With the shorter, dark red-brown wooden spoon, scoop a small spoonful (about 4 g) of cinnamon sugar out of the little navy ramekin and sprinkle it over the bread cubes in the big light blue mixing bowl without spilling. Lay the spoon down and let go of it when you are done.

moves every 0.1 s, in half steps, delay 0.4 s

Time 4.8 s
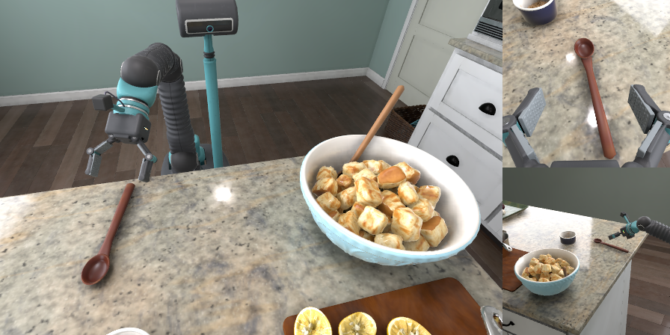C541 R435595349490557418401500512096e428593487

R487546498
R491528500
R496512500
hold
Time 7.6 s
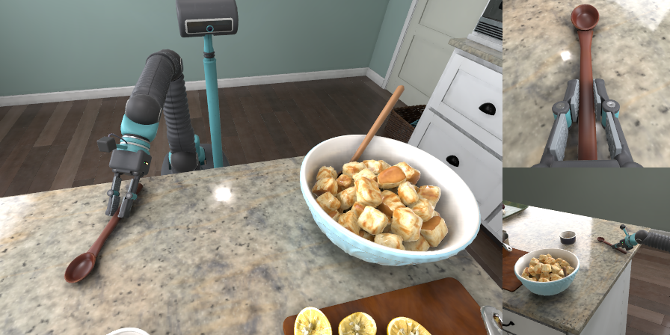C541 R430616347487557419401500516016e428593489

R505486494501502494500
R512470488503502486500
R521456479502504477500
R531442468504508464500
R541440457506510452500
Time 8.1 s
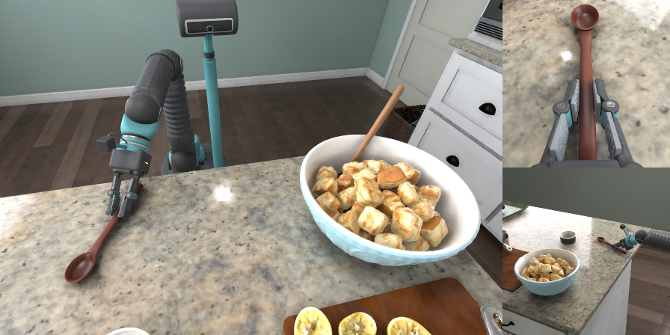C541 R430615347487557419401501516016e428593489

R545442453506512447500
R544448450505512444500
R541456449505512444500
R536460449505510444500
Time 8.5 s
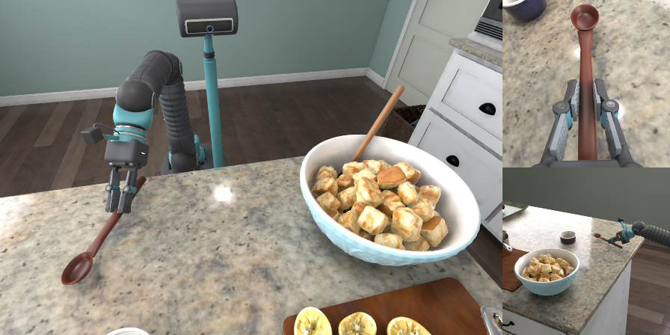C541 R436605341496562421405521522016e429593482

R536466449505510444500
R534472448505510444500
R532474447505510444500
R530476448505512444500
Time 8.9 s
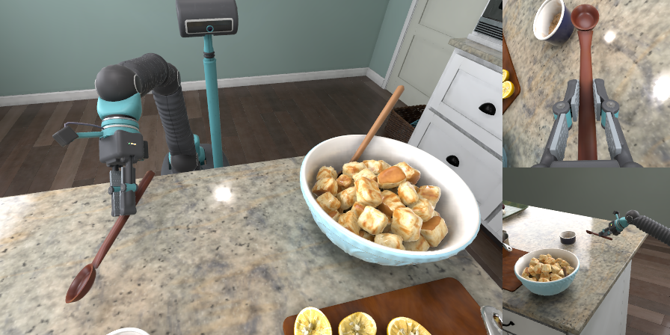C541 R445595331514563424423555532016e430594466

R529478450505512444500
R526480450505512444500
R522482451505512444500
R519482451504512446500
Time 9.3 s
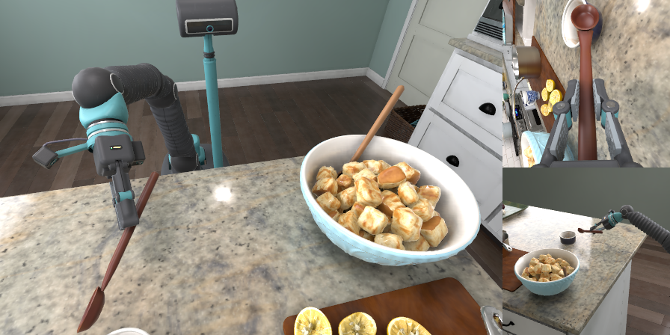C541 R452588319533557425454579540016e430598451

R516486459505510453500
R514490467503508462500
R509494478502506472500
R504496487502504483500
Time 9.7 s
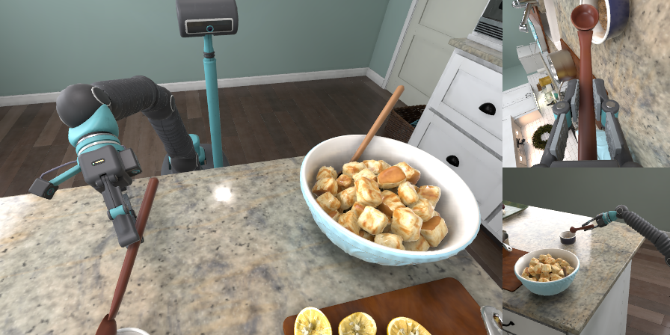C541 R458584309547544423493588546016e429603440

R501498494
R501498498499500497500
hold
hold
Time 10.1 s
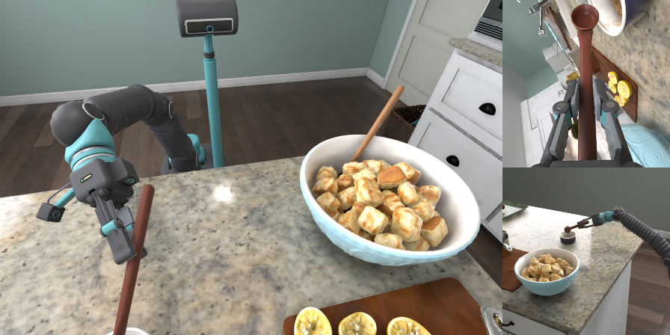C541 R460583302552533422518586548016e429605435

R499504502503502499500
R496508505504502497500
R494516508504502495500
R492522512504502495500
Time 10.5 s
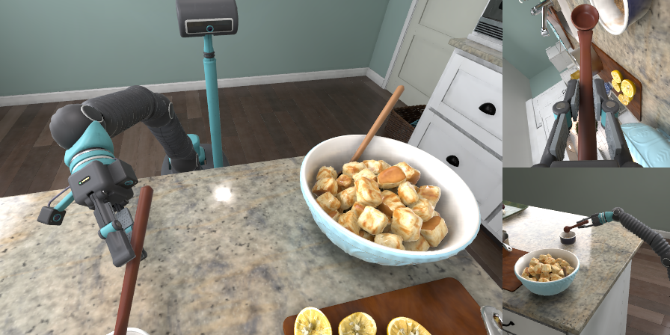C541 R460582302553532421520585548016e429605434

R496526513504502497500
R497524514502502501500
R498518517
R501508521
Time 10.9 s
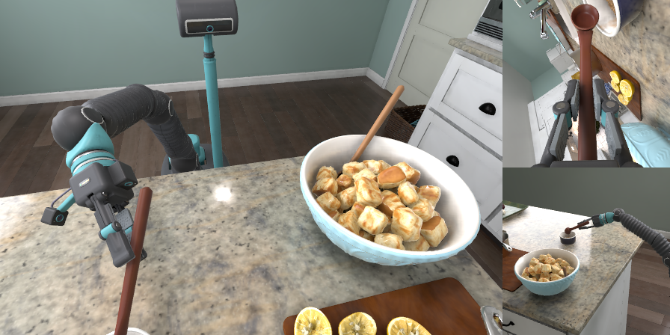C541 R459585303552533421523584550016e429604436

R501502521
R502500519
R500500518
R502500519
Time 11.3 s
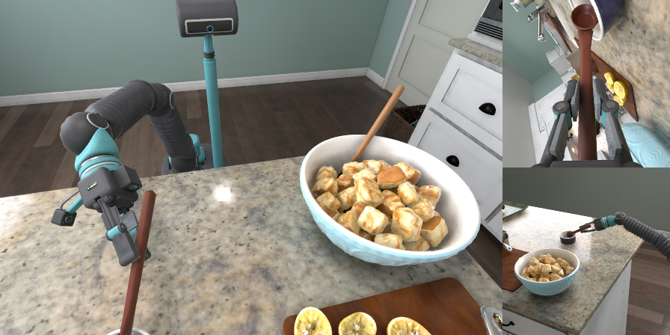C541 R459589306552533421524583551016e428601443

R502500514
R500502509
hold
hold
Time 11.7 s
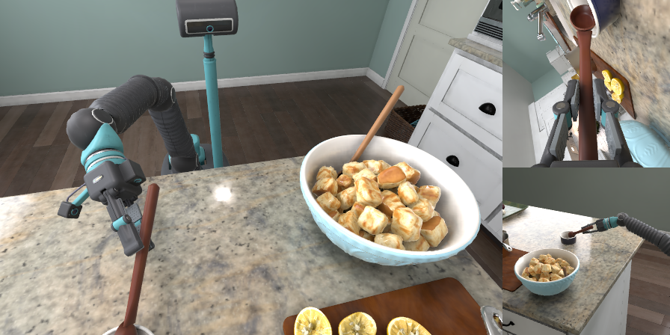C541 R459589310551533421524583550016e429599448

hold
hold
hold
hold
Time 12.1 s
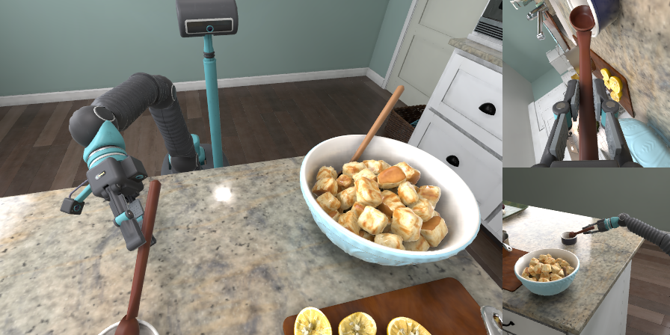C541 R459589312552533421523583550016e429599450

R500502504
R501502507
R501502512
R500504518
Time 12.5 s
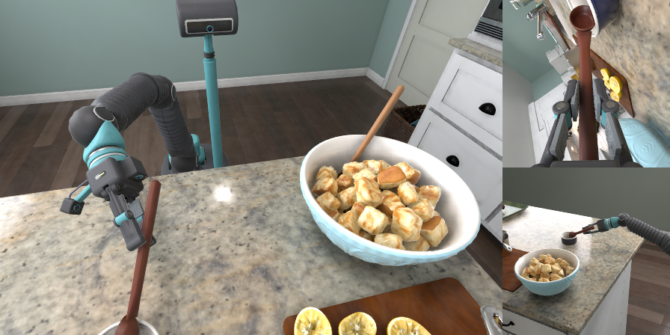C541 R459589312552533421523583550016e429599450

R500504531
R501502543
R502500555
R503500562
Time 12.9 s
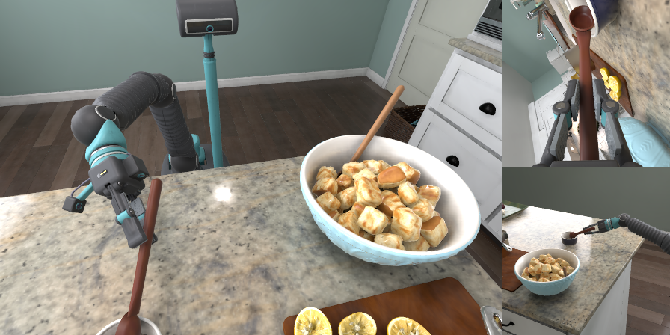C541 R459590313552533421523584550016e429598451

R504500564504500500500
R503500566
R503502566
R503500568
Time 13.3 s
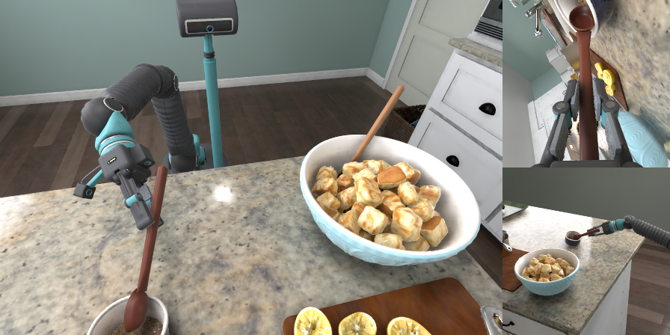C541 R460590323552533421524583550016e429595461

R503500568502498501500
R503498568
R503500568
R504502569
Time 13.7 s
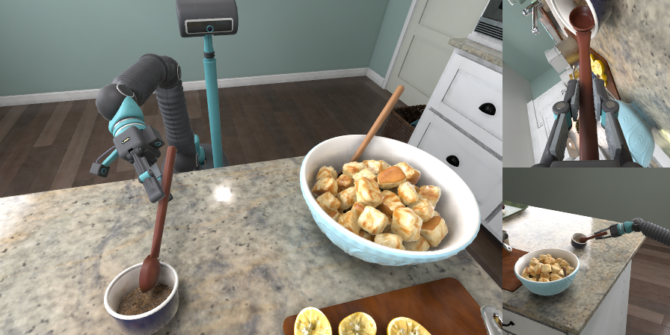C541 R461590337551534421524583551016e429593475

R504500569
R503500568500500500500
R503500568
R503500566
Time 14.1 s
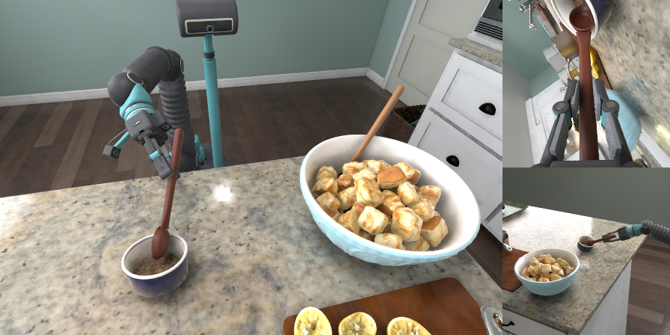C541 R461590352552534421523583551016e428593489

R502500556
R501500543
R501502530
R502502519
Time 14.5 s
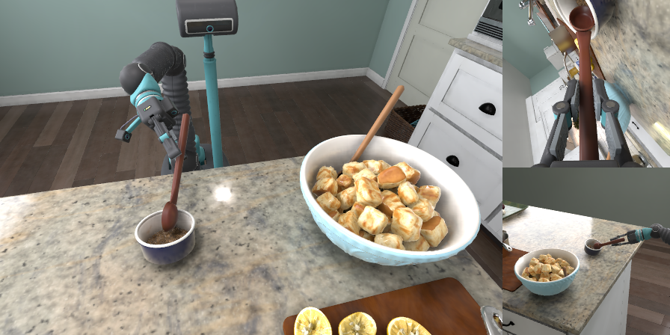C541 R462590366552533421523583550016e428594504

R500500509
hold
hold
hold
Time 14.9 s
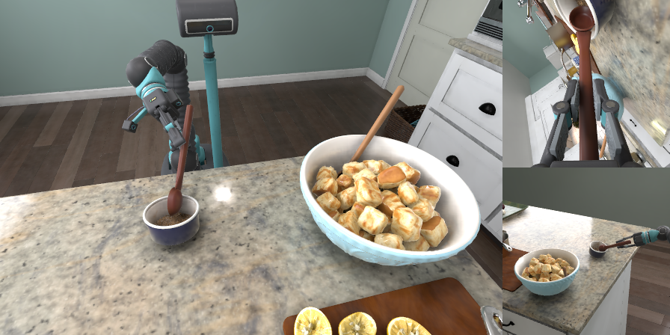C541 R462590375552533421523583550016e427597513

hold
hold
hold
hold
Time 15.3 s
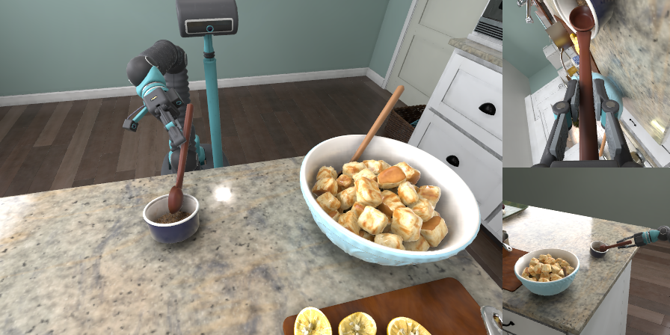C541 R462590375552533421523583550016e427597514

R502502496
R501500494
R501500489
R503500486
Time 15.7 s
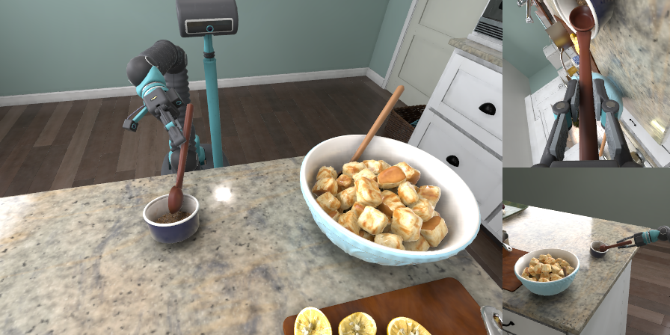C541 R462590375552533421523583550016e427597514

R503502484
R503502486
R502500487
R500498491
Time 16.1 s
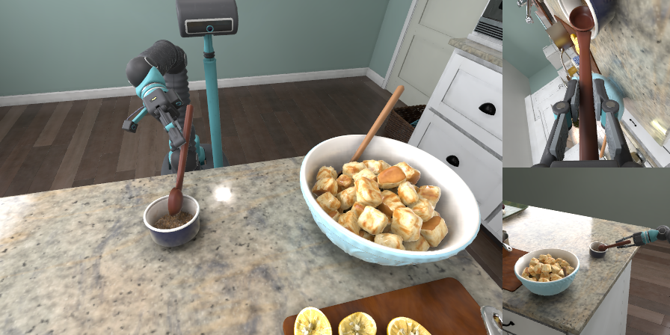C541 R463590374552533421523583550016e427596513

R500498496
R501500498
hold
hold
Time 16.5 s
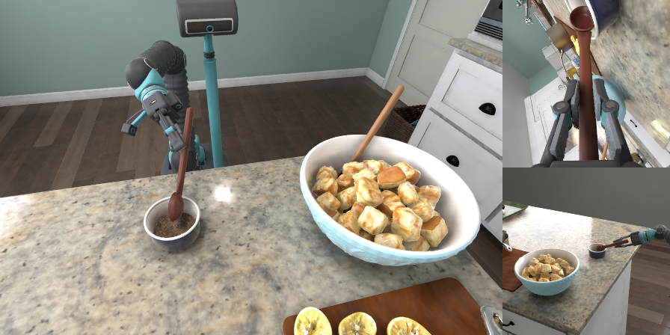C541 R463590371552534421523583551016e427596510

R500494496
R500486491
R503470484501500507500
R510456478501498516500
R519456478500496531500
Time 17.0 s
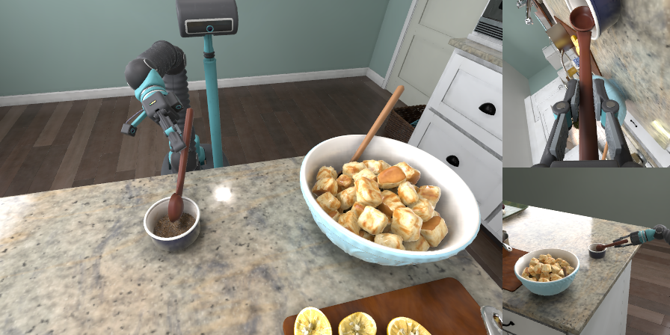C541 R463590370552534421523583551016e427595509

R525466481501494547500
R526482484501494554500
R522500482501494554500
R521510484500494555500
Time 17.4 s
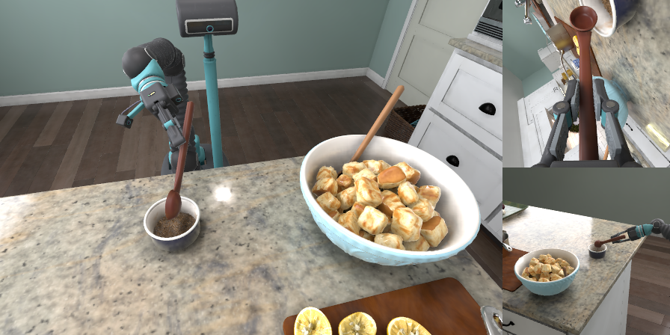C541 R465583366549539422515584552016e427594503

R519514483500494555500
R517518484500494555500
R513522482502494555500
R511524483502494555500
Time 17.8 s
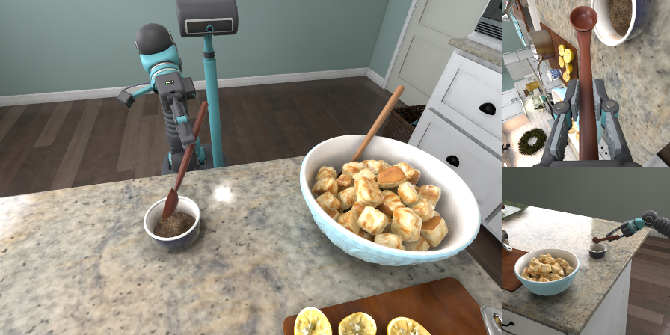C541 R470580363534556425480583553016e427593490

R508524484502494556500
R505526485502494556500
R503528486502496555500
R500530487502496555500
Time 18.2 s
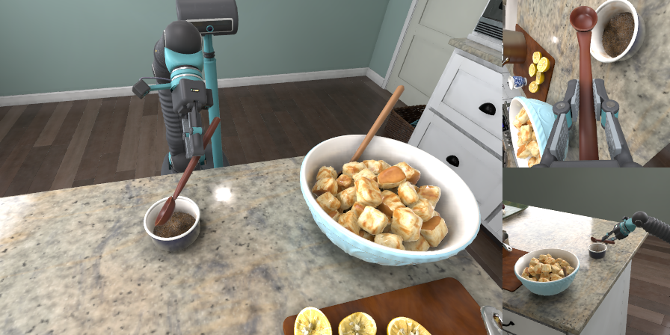C541 R473585359512567426446566552016e431593480

R495530487502496555500
R494530486502496552500
R492526489501498547500
R495520493501498534500
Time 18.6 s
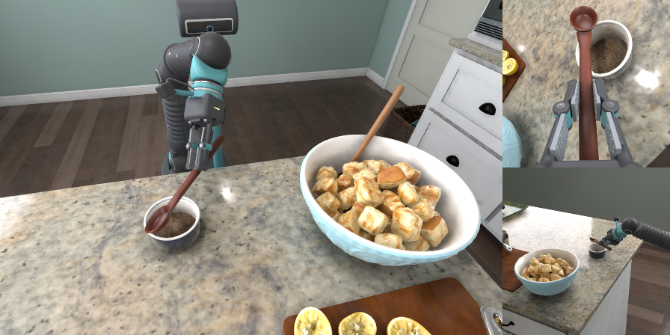C541 R474590356487567427422538550016e436594472

R495512496501500521500
R496504500499500511500
hold
R500500500500500500500
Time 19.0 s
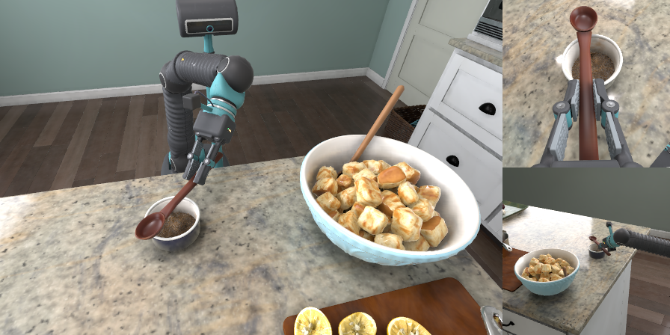C541 R473596353465560428412506548016e440594469

hold
R499498502
R506494512503502495500
R513490524506504487500
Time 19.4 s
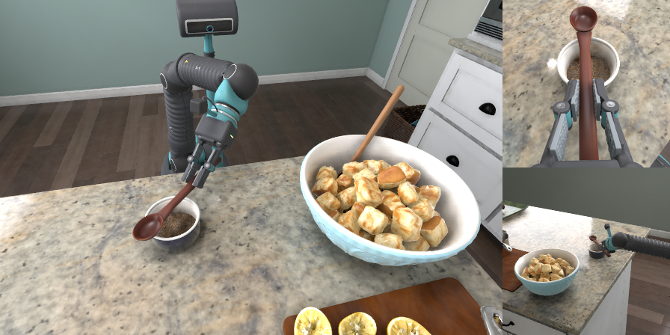C541 R472597353461557428412500548016e440594469

R520482541512506475500
R523474553517508464500
R518468545522506455500
R509468527522506451500
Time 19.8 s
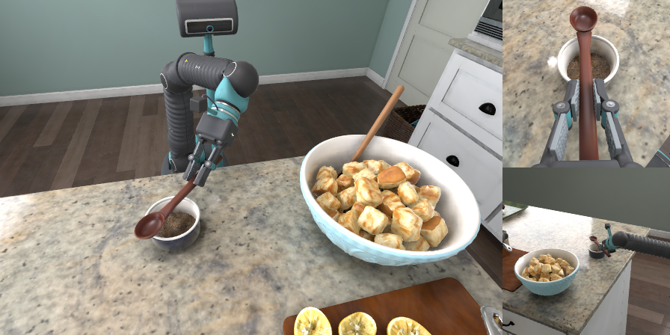C541 R473597355462559429413502549016e440595469

R495470506523504449500
R486472493523502449500
R477474487523500449500
R473478487523500449500
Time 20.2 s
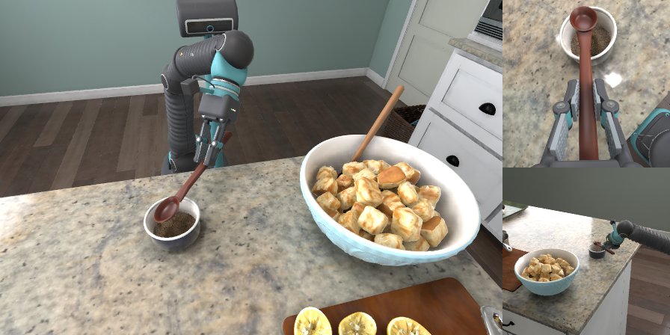C541 R477591364478576439418519554016e441595468

R468484484521498448500
R466488483521498448500
R465494485523500449500
R464498487522500451500
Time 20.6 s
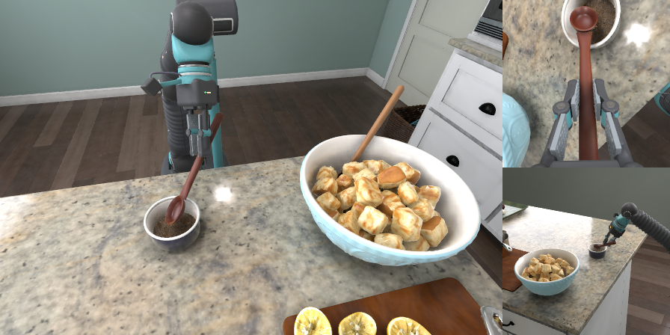C541 R474585363508588453430539560016e441597459

R469506491516500457500
R475512497512500466500
R484514501507500481500
R491514500
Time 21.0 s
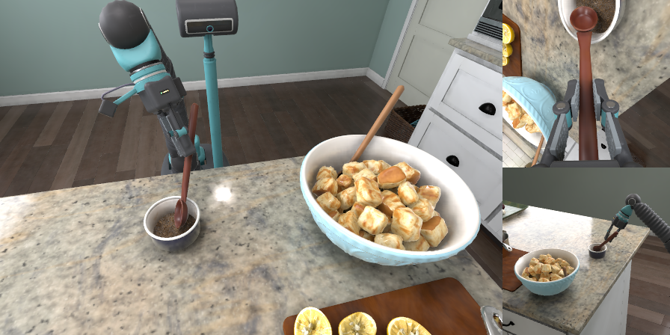C541 R467583360542585467447552567016e434598451

R498508504
hold
hold
hold
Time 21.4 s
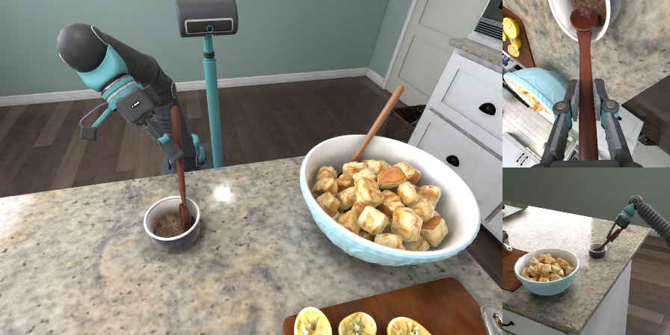C541 R462586359559576473459557571016e428598453

hold
R496500500
R490500502
R487500505499500506500
R484502506497500512500
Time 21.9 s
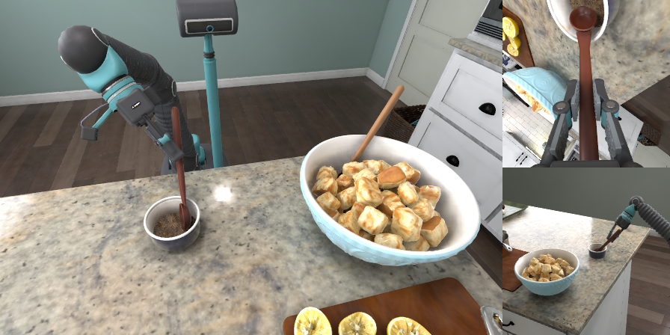C541 R462586360559576473458557571016e428597454

R485504504495500515500
R487506500494500517500
R494506495492502521500
R498508490493502523500
